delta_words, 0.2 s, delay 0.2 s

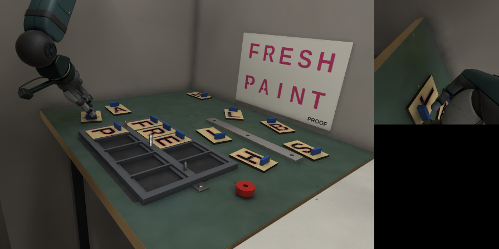R -256 256 731, 52 84 18, -33 0 94, 9, tips 15 30 125, 15 64 125, 7 43 74. Base. Camera 285, 2 36 93, 100 -5 0

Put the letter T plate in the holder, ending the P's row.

R left 1 down 6 near 1 tipaway 0 close 2t500503500i500498500m500500499
